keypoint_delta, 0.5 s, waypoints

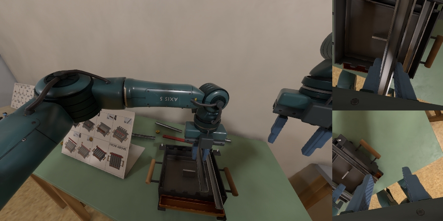R 294 195 196, 0 100 0, 76 0 -65, 50. L 111 311 255, -1 100 -1, 99 1 -13, 22. Base. Camera 506, 0 48 88, 100 0 0

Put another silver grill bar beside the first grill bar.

R500500500500501500500501500 L526508510481499506523499500 B500500500
